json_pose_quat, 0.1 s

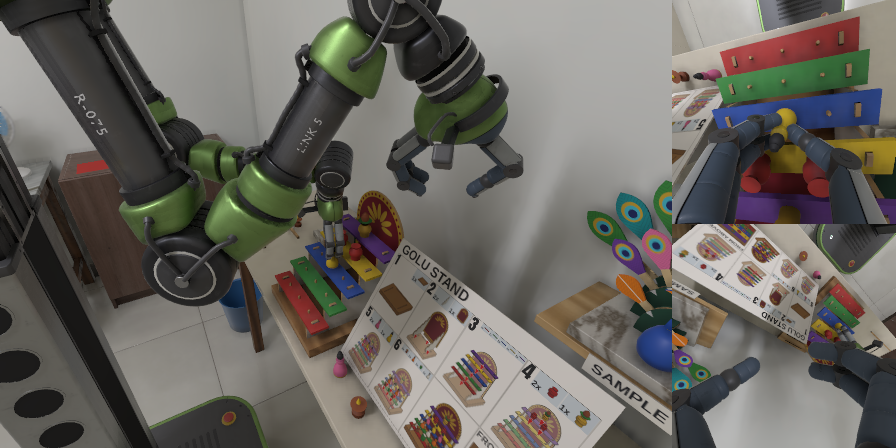R 461 -370 471, 25 23 -94, -67 74 0, 46, tips 0 -32 129, 12 31 130, -12 31 130. L 470 -38 172, -4 -16 -99, 26 95 -16, 4, tips 0 10 145, 12 -11 147, -12 -10 146. Base. Camera 144 -664 666, 41 76 -51, 88 -48 -1
{"right": {"position": [0.461, -0.370, 0.471], "rotation": [0.162, -0.355, 0.918, 0.064], "gripper": 0.046, "thumb": [0.000, -0.032, 0.129], "index": [0.012, 0.031, 0.130], "middle": [-0.012, 0.031, 0.130]}, "left": {"position": [0.470, -0.038, 0.172], "rotation": [0.011, -0.131, -0.988, 0.082], "gripper": 0.004, "thumb": [0.000, 0.010, 0.145], "index": [0.012, -0.011, 0.147], "middle": [-0.012, -0.010, 0.146]}, "base": [0.000, 0.000, 0.000]}

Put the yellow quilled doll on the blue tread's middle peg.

{"right": {"gripper": 0.047, "thumb": [0.000, -0.032, 0.130]}, "left": {"position": [0.470, -0.038, 0.164], "rotation": [0.010, -0.131, -0.988, 0.082], "gripper": 0.000, "thumb": [0.000, 0.004, 0.143], "index": [0.012, -0.002, 0.143], "middle": [-0.012, -0.003, 0.144]}}
